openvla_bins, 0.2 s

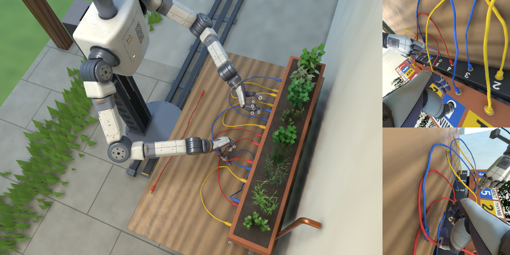R 195 125 1450, 68 64 37, 56 -77 30, 16, tips 17 25 107, 17 69 107, 6 44 74, -10 40 66, -21 39 59. L 326 -106 1404, 96 28 -6, 27 -94 -20, 27, tips 15 -26 124, 24 -68 125, 6 -68 125, -10 -40 66, -21 -39 59. Base. Camera 1422, -10 -42 -90

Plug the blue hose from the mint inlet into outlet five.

128 129 128 128 128 128 42 128 128 128 128 128 128 128 127 128 128 128 128 128 128 128 128 128 128 128 128 128 71 128 128 128 128 128 128 128 128 128 128 128 128 128 128 128 128 128 128
